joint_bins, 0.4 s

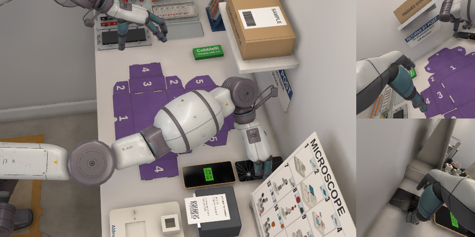R joints 108 8 -56 39 15 -101 112, 1037 -221 40, 20 -2 -98, -1 -100 2, 61, tips 22 2 153, 21 113 155, 9 54 93. L joints 96 56 -50 126 45 -86 56, 729 216 181, 19 0 -98, -98 2 -19, 119, tips 21 14 152, 30 -130 154, 6 -130 154. Torso joints 328. Base. Camera 690 -808 1132, 9 59 -81, 99 -15 0

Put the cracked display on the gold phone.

128 127 128 125 128 130 128 130 128 128 128 128 128 128 128 128 128 128 128 128 128 128 128 128 255 128 128 128 128 128 128 128 128 128 128 128 128 128
